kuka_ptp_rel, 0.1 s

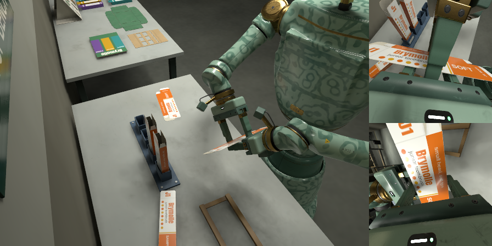R joints 56 12 -37 95 97 -101 -100, 522 25 231, 13 70 -70, 14 -71 -69, 78. L joints 79 37 -76 98 112 -58 -29, 526 28 212, 15 -73 -66, -98 -1 -21, 55. Torso joints 334. Base. Camera 1003 388 847, -44 -58 -68, -79 61 -2

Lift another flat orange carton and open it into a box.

R: GRIP(75.2)
L: PTP_REL {A1 -0.53, A2 0.33, A3 0.15, A4 -0.20, A5 0.18, A6 0.07, A7 -0.86}
